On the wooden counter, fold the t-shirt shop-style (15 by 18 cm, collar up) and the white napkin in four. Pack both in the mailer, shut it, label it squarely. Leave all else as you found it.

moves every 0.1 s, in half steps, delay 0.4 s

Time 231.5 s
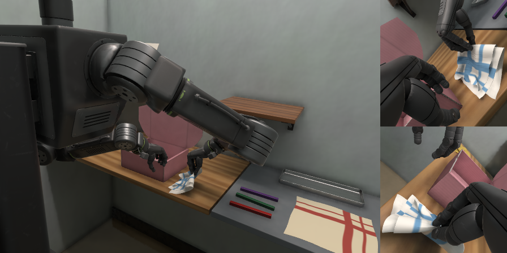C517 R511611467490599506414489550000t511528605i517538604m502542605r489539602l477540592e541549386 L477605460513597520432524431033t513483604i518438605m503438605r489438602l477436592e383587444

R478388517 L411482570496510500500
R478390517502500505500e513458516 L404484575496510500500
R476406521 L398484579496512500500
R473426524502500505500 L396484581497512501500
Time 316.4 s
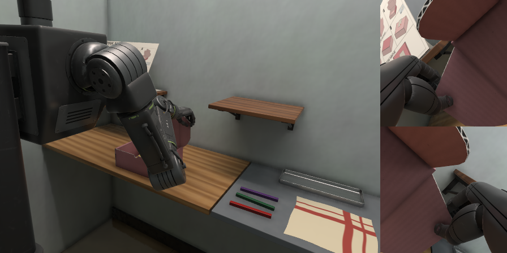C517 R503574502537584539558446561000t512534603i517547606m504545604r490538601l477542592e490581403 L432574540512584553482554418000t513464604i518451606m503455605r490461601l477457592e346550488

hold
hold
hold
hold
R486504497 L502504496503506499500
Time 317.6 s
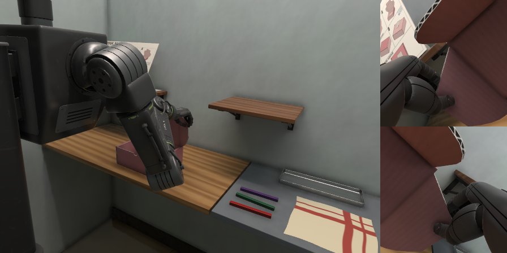C517 R501575502538584539558445561000t513534603i516547605m503544604r490537601l477542592e488581402 L433575540514584553479555419000t514465604i517450606m504456604r490460602l477457592e346550488

Lt498491497m500501500
hold
hold
Rt498509497r500501500
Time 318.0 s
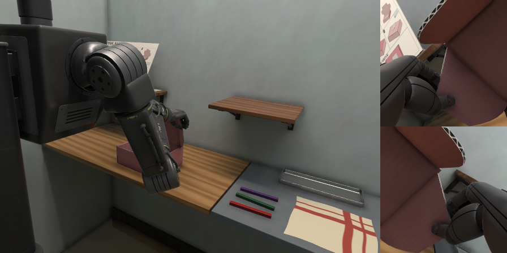C517 R497577500539583540558445560000t515533604i518548606m504542603r489540602l477542592e486583401 L432577540518583552473555421000t515465604i516450606m504457604r490460602l477457592e343549487

R494500500503498499500t498507498i500492497 Lt498493497i500508497
R490502498504500502500t500502499i500497499r500501500 L501500498502504496500t499497499i500503499
R484504496507502503500t500499500i500501500m500501500 L499502497499506493500t500501500i500499500m500499500r500499500l500499500
R481506494510502506500t500498500i500501500m500502500r500501500l500502500 L498504495499506487500t500501500i500499500m500498500r500498500l500498500
R477508493514502508500t500497500i500501500m500503500r500502500l500503500 L501508487498504484500t500502500i500498500m500497500r500497500l500497500
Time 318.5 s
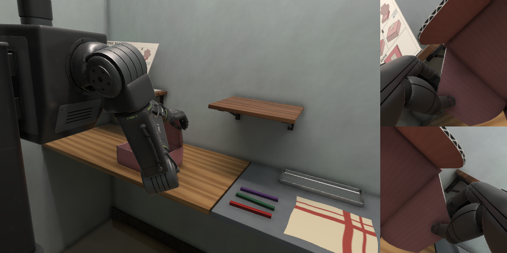C517 R497577500538583540558445560000t515533604i518548606m504542604r490539602l477542592e485583400 L432578540519583552473555421000t515466604i516450606m504457604r490460602l477457592e342549487

R477508493515498511500t500497500i500501499m500503500r500503500l500504500 L503510482499504482500t500503500i500498500m500497500r500497500l500497500
R476508495517496511500t500494500i500505499m500507500r500507500l500506500 L505510476497504481500t500506500i501496500m500493501r500493500l500493500
R476510495517494511500t499489500i500510498m500513501r500518500l500512500 L505510476497506481500t499511500i501491499m500488501r500483501l500486500
R476510496517492511500t498485500i500515498m500515501r500521501l499517501 L506510474497508481500t499516500i502485498m500485501r500480500l499483500
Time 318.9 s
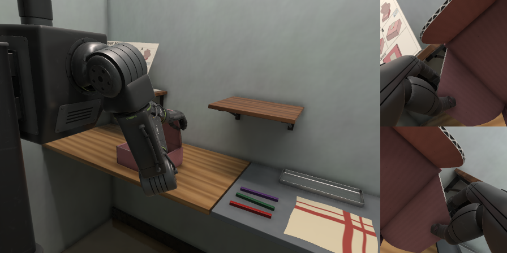C517 R495578500537583542560444557003t515531604i518551607m504543604r490540602l477543591e484583400 L432578539523583551474556421003t515467604i516448606m504456604r490458602l477455592e341549487

R476508496515490511500t498489500i501513498m500513501r500516500 L505510476496510483500t499513500i502487498m500487501l500489501
R476508496513488510500i501509499m500508501r500509500l500511500 L507510477495512485500i503491498l500492500
R477508497512486507500 L508508480497514486500t499503500i503496499
R477510499512482507500i501500500l501503499 L508510480499516487500i503500500
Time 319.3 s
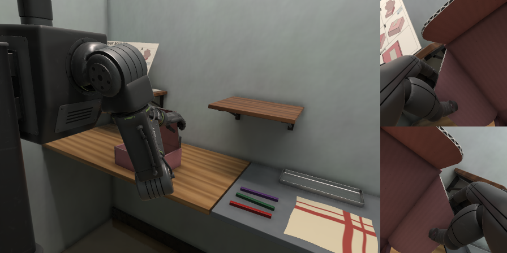C517 R492579499532581549563443553021t515523604i517560605m503554604r490553602l477553592e482585397 L433579537532581549478557421020t514476604i516439606m504446605r490446603l477444592e339550485

R479510498511478505500i501497501 L508510481502522490500i502502501
R483510499508472501500i502495502 L506510485503526493500i502504502
R489508500507466499500i502493502e554488473 L504508491504534495500i501506502e474482496
R493508501505460498500i502493501e570480472 L502508494506538496500i501507501e473478498
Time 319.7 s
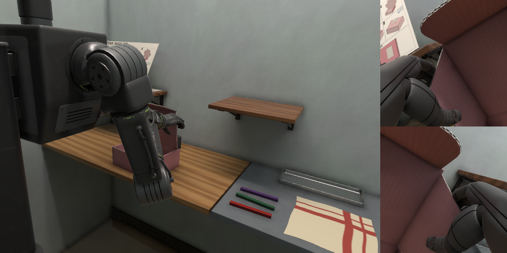C517 R489580499525579557563443552041t513514604i517572603m503564605r490565602l476566592e482586393 L435580534542579545478557421042t513486604i518427603m504436606r490435602l477434592e337551483

R497506501505456498500i501492500e579474472 L501506498506542496500i501507501
R499506502505454498500i501493500 L502506501504544495500i501506500
R501506503503452497500t499505500i501497500m500499500 L501504503503546497500i501506500
R501504503503452499500t499513498i501494499m500497499 L500504506501546498500
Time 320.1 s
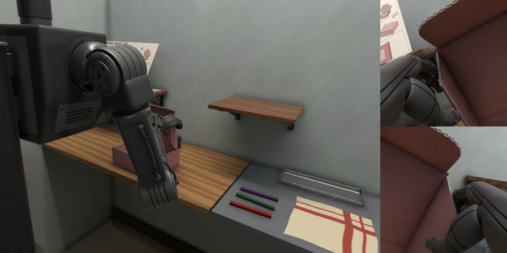C517 R486581499516576563556440558040t513514604i517570605m503564605r490565602l477567591e486585389 L436581531551576540470560426041t513486604i518428605m504436606r490435602l477433592e334551481

R503504503500456500500t499518497i501491499m500496499 L498502506500542500500
R504502502500462500500t499515497 L496500505500538500500
R502502501500472500500t498505499i501492500m500499500 L497500503500526500500i500497500
Rt498498501m500502501 Li500496500
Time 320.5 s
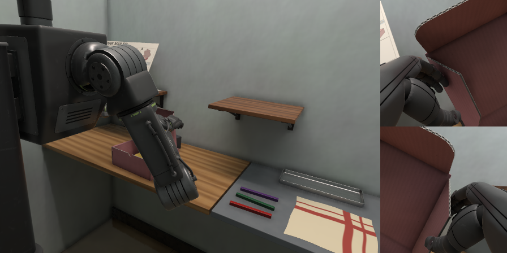C517 R486581499502574567540438567039t515514604i516568605m503564605r490565602l477567591e497581384 L436581531561574529455562436038t513486604i518436605m504436606r490435602l477433592e330548481

Rt498495501i502494500 Li500495500
Rt498494501i502495500m500502500 Li500495500
Ri502496500 Li501494500
Rt498495501i501497500m500501500 Li501494501
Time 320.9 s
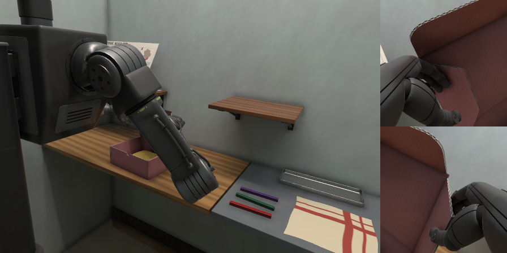C517 R487581500490574567527437573026t515525603i516567605m503561605r490565602l477567591e508575383 L436581532565574517444562445037t513486604i518438605m504436606r490435602l477433592e329546481

Ri501498500m500501500 Li501494501
Rt498497500
Rt498497500m500501500 Li501496500
R496506498497500501500i501498500 L501500498502502501500
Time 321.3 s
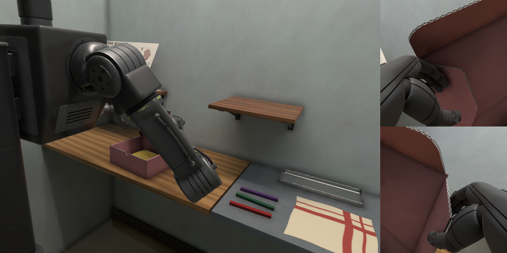C517 R487581500488573567526437573031t515520604i517566605m503563605r490565602l477567591e510573383 L436582532565574516443562446038t513486605i518436605m504436606r490435602l477433592e329546482

R493506497497508501500t499494500i501502500m500504500r500503500l500504501 L500502500504508502500
R491506496497514501500t499489500i501507500m500510500r500509500l500507500 L500502500506516502500
R488506493496522500500t499486500i501510500m500512500r500512500l500510499 L497502503508526501500i500497500
R488506493496526500500i501508500m500509500e455530505 L496502505510534502500i500498500
R486506492496526500500i501505500m500505500 L496504505510540502500i500499500
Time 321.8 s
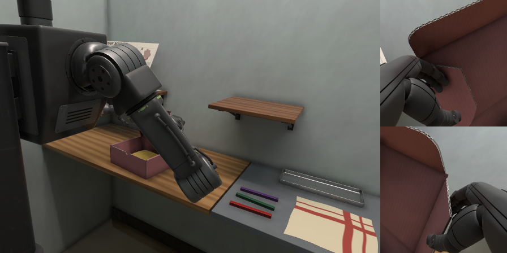C517 R487581500488574567526437574036t514517604i517566605m503564605r490565602l477567591e510573383 L436581532565574516443562446039t513486605i518433606m504436606r490435602l477433592e329546482

R485506494497522501500l500502499 L495504507512542503500
R488508493497518501500 L495504507513544501500i500501500
R490506494497512501500i501498500 L495502507513544501500
R492508493 L495502507513540499500
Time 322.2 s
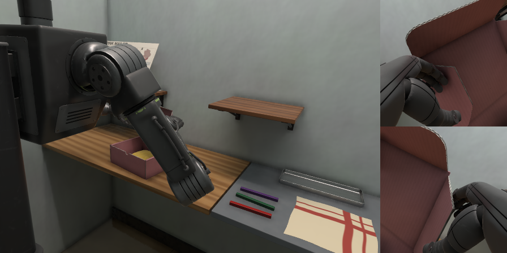C517 R486582499494575566533439572061t513503605i517578605m503576605r490577602l476577591e505577383 L436582533566574512437563455040t513486604i518431605m504436606r490435602l477433592e330547482

Ri501497501 L498502506511536500500
R495506496i501496501 L498502504509530499500
Ri501495501 L499502502506522500500
hold
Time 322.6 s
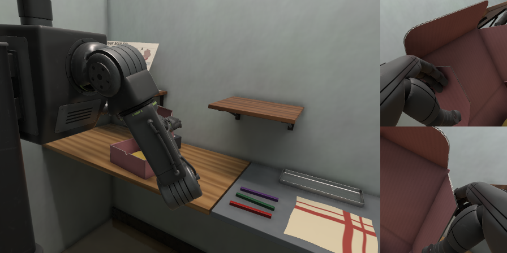C517 R485582498501576565541440569065t512501604i517581605m503578605r490578602l477577591e499580384 L435582534567574501429565475039t513486604i518433605m504436606r490435602l477433592e334548483

Ri501495500 Li501500500
L501502498500502500500m500498500
Li500501500
Ri501496501 Lm499498500
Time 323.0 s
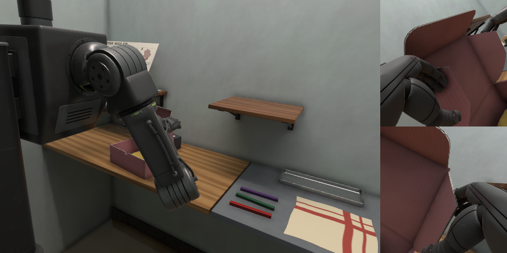C517 R484583498502576565542441568065t512501604i518580605m503578605r490578602l477577591e498581383 L435582535567574493426566491039t513486604i518433605m504436606r490435602l477433592e339549486

hold
Li500502500
Lm500498500
hold
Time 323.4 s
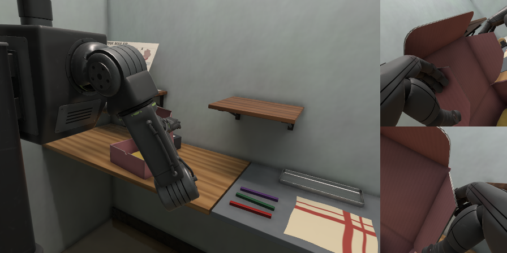C517 R484583498502576565542441568064t512501604i518578605m503578605r490578602l477577591e498581383 L435582535567574492426567493039t513486604i518433605m504436605r490435602l477433592e340549486

hold
Lm501497500
L499500497500504500500
R496502498i500497500 L498500499503512499500
R494502500 L497500501503522499500
R489502500500498500500 L498502506503530499500
R487502501500496500500 L497502507503536499500
R486504503500494500500 L497502507503538497500
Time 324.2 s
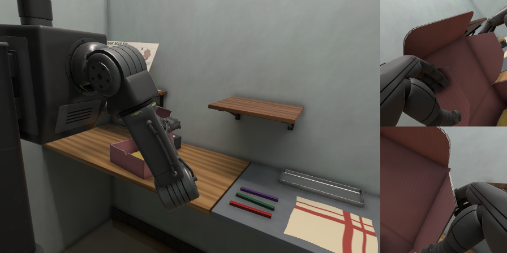C517 R484583498502576565542441568064t512501604i518577605m503578605r490578602l477577591e498581383 L435582535567574492426567493038t513486604i518435605m503436605r490435602l477433592e340549486

R485504505500492500500 L498502506503538497500
R484504507500492500500i502497501 L498502506503534497500m500499501
R484502508 L500502504503530499500
R484502508500494500500i502497501 L499502502502522501500
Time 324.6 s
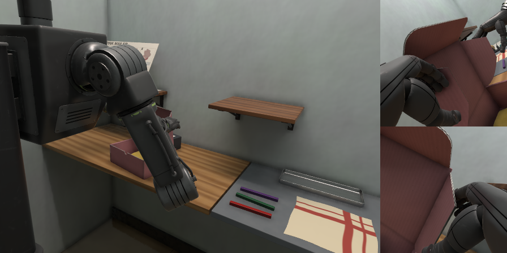C517 R483583498502576565542441569064t512501604i517577605m503578605r490578602l477577591e497581384 L434582535566573484426567504038t513486604i518435605m503435605r490435602l477433592e346548489

R486502507500494500500 L500502500502514501500e541482517
R489504506
hold
Ri502497500
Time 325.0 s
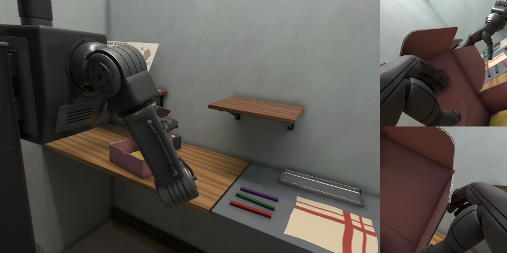C517 R481583499499576565540440570064t512501604i517577606m503578605r490578602l477577591e497581385 L434582536563572473429568518038t513486604i518435605m503435605r490435602l477433592e358547493

Lr499498500
Ri502498500
Ri502498500 Lm500500499
Lm500501500
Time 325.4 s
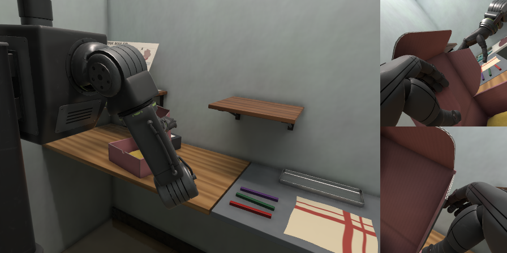C517 R479583500498576565538440570064t512501604i517577606m503578605r490578602l477577591e497581386 L434582536562573470431568523039t513486604i518435605m503435606r490436602l477433592e362545494

Ri502498500 Lm500501500
hold
Lr500497501
Ri501499500
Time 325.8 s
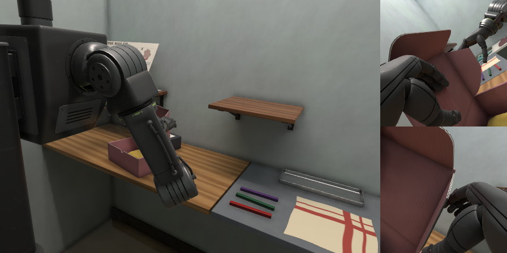C517 R479583500498576565538440571063t512501604i518577605m503578605r490578602l477577591e497581386 L434582536562573470431568523039t513486604i518435605m503434606r489436602l477433592e362545494

Lr501497500
Lr501498500
hold
Ri500498501
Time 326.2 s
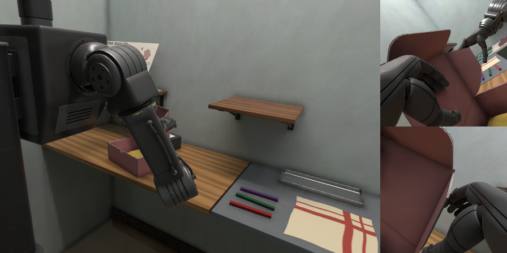C517 R479583500498576565538440571063t512501604i518577605m503578605r490578602l477578591e497581386 L434582536562573470431568523038t513486604i518435605m503435606r489435602l477433592e362545494

L502502496500502500500t500497500i500504500m500504500r500503500l500503500
R501502498 L501504498498502499500t500495500i500505500m500505500r500505500l500504500e514472514
R503502499 L489504511497498501500t500495500i500505500m500506500r500505500l500504500e519450523
R506502496 L478500523499494502500t500496500i500505500m500505500r500505500l500505500e512446522
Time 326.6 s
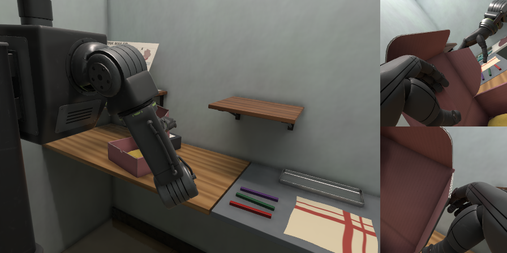C517 R479583500498576565538440571064t512501604i518578605m503578605r490578602l477578591e497581386 L434582536562573470431568523038t513486604i518435605m503435606r490434602l477433592e362545494

R507502492499502497500 L467496532498488504500t500496500r499504500l500504500e502462516
R507500492 L465496533498484504500t500495499i500503499m500501499l500503500
R507498492499504497500 L467496532496480505500t501486497i499508498m500504499r500501500
R509498493 L470496531496476505500t500499500i499500500m500499500
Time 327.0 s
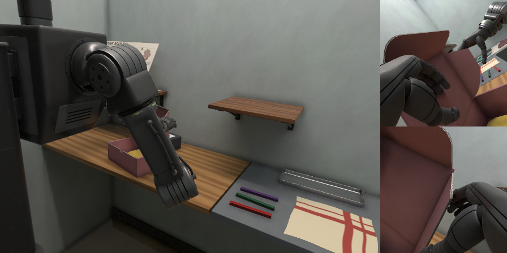C517 R479583500498576565538440571064t512501604i518578606m503578605r490578602l477578591e497581386 L434583536562572468431569523028t513482605i518441605m504441606r490440602l477437592e364542496

R509500493499504497500i500499500 L475496531494470504500i500498501
R513498490498504495500 L477494530494464504500
R514498486498504495500 L480494528491460505500i501497501
R518496482496506494500i500500499 L482492527491456505500
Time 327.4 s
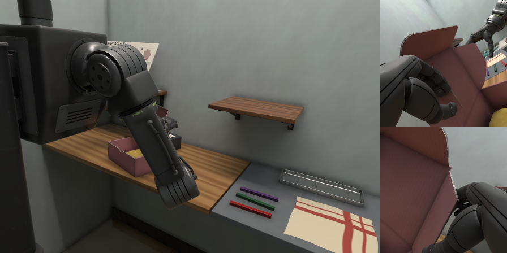C517 R481583499499576565538440571063t512501604i518577606m503578605r490578602l477578591e498581385 L429582542563573473428567516013t513472603i517447604m504446604r489443602l477441592e363537498

R521494480495506496500i500501499 L490492524492456503500i500499500
R522492479493506495500 L502490520492454503500
R521492480493506495500i500501500 L510492517492456503500
R518490482494506493500 L516492513493460501500
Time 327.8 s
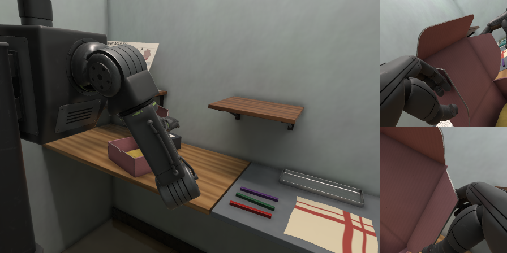C517 R483583498502577564539440570063t512501604i518576606m503578605r490578602l477578591e498581384 L425581547565574482425566500021t513477604i518443606m504443605r490443602l477441592e354535497

R515492485496506494500 L514494508493468501500
R511496489 L509496504496480500500
hold
hold
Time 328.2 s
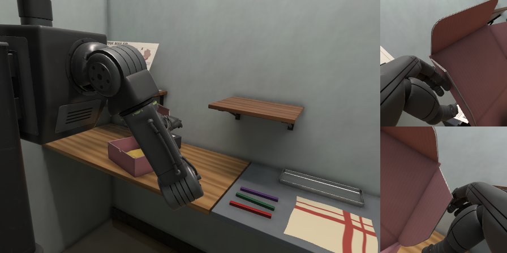C517 R486582495506579561540442571064t512501604i518577605m503578605r490578602l477578591e500580383 L426580551566575494426564479022t513477604i518443605m504443605r490443602l477441592e345533495

R501500498 L501500498
hold
hold
hold
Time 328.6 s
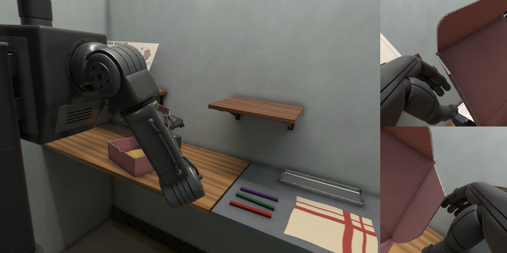C517 R488581494509579560540442571064t512501604i518577605m503578605r490578602l477578591e501579382 L427579553566575500429563469022t513477604i518443605m504443605r490443602l477441592e341532494

R499500497 L501500498
R494496493501500503500 L506498500498502499500
R489492491e503498499 L512494503498504499500
R485492489 L521494506498506499500
R480496490501500503500 L529494508498506499500
R478500491 L530496506498506499500
R475502492 L527498498500506500500
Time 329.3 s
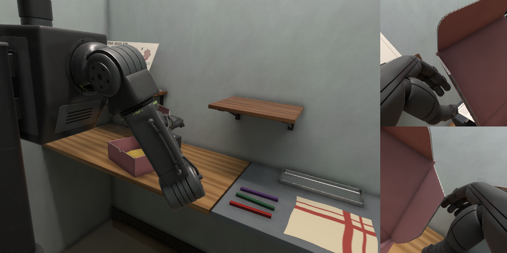C517 R488580494509579560540442571064t512501604i518577605m503578605r490578602l477578591e501579382 L427579553566575500429563469022t513477604i518443605m504443605r490443602l477441592e341532494

R473502493 L518500492
R470502494 L511502489
R468502498 L509502489
R467502502 L507502488
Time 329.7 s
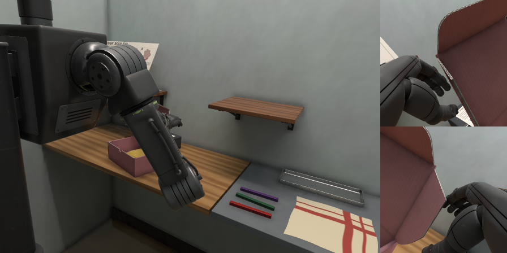C517 R485579492508579560541442571064t512501604i518577605m503578605r490578602l477578591e500580382 L431578554567574497428563470022t513477604i518443605m504443605r490443602l477441592e346532496

R466502503 L506500490
R465502507i500501501 L506500492
R466502510500498500500 L505500493
R467502512500496500500 L505500493
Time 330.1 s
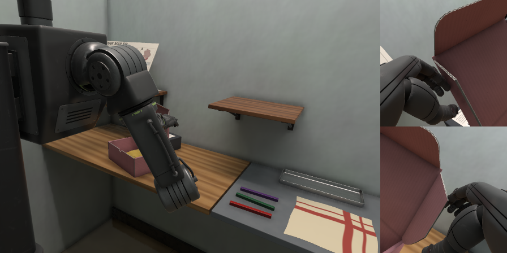C517 R481580492508579561541442571064t512501604i518577605m503578605r490578602l477578591e497581382 L434578553566575496428563472022t513477604i518443605m504443605r490443602l477441592e347532496

R470504516500494500500
R472502516500494500500 L502502494
R475502518500494500500 L502502494
R479502520500492500500i501500499 L504502495
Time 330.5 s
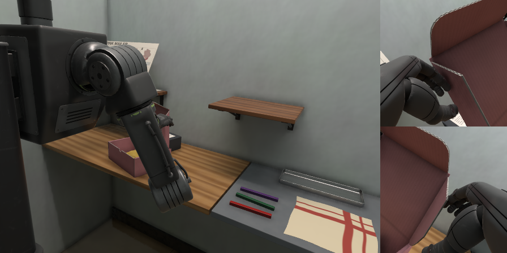C517 R476580493508579561541442571064t512501604i517578606m503578605r490578602l477578591e493583384 L435578552566575496428563472021t513477604i517444605m504443605r490443602l477441592e347532496

R484502519500492500500 L504500495
R489502515500492500500i502500499e510494519 L504500495
R494500510
hold
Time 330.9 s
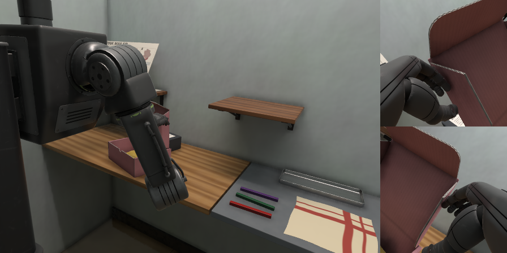C517 R471580496506579561539442572064t512501604i517578606m503578605r490578602l477578591e491584387 L435578552566575496428563471021t513477604i517444605m504443605r490443602l477441592e347532496

hold
hold
Ri502501501
Li501498500
